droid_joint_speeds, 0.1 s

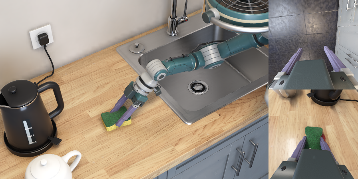R joints 39 33 -14 67 29 -62 10, 536 -374 933, 65 -12 -75, -18 -98 0, 47. L joints 60 46 -60 75 68 -92 22, 397 295 906, 0 0 -100, 0 -100 0, 80. Torso joints 598. Camera 986 491 2061, -36 -60 -71, -84 54 -2

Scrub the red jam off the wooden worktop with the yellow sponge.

[-0.28, 0.11, 0.08, 0.42, 0.00, -0.13, 0.15, 0.42, -0.01, 0.01, 0.00, 0.02, 0.00, 0.00, 0.01, 0.00, 0.000]
